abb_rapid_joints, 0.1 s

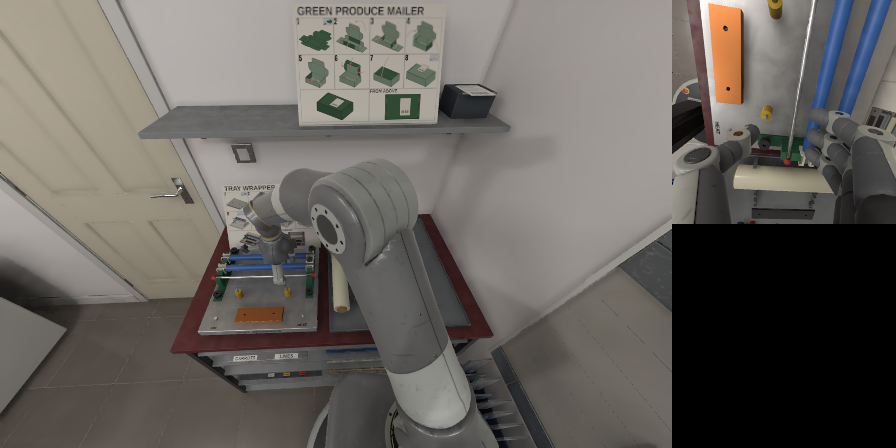R joints -43 30 4 99 -20 59 21, 459 396 153, 4 -1 -100, 98 21 3, 64, tips 0 -45 176, 30 42 178, 0 42 178, -30 42 178. Torso joints 763. Base. Camera 22 165 816, 72 7 -69, 10 -99 0
MoveAbsJ [-42.8,29.7,3.6,99.2,-20.3,58.6,21.2], vmax, fine, tool0;
g_MoveTo 63.6;
Set_thumb [0.0,-45.0,176.0];
Set_index [30.3,41.9,177.9];
Set_middle [0.0,41.9,178.1];
Set_ring [-30.3,42.1,178.0];
Set_torso [762.8];
Set_base [0.0,0.0,0.0];

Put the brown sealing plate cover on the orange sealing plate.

MoveAbsJ [-37.7,31.2,3.5,96.6,-20.2,59.8,13.8], vmax, fine, tool0;
g_MoveTo 63.8;
Set_thumb [0.0,-44.7,176.0];
Set_index [30.3,42.3,178.0];
Set_middle [0.0,42.3,178.1];
Set_ring [-30.3,42.5,178.1];
